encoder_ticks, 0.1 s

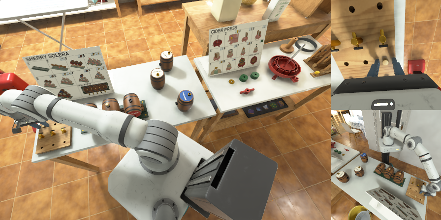R joints -19 79 45 0 56 59, 748 235 30, 0 0 -100, 64 77 0, 36. Torso joints 600. Base. Head -55 61. Camera -39 96 833, 28 -40 -87, -82 -57 0
1833,2945,2564,2046,2683,2714,36,600,0,0,2048,1422,2741

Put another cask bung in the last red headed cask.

1833,2944,2566,2046,2683,2714,0,600,0,0,2048,1422,2741
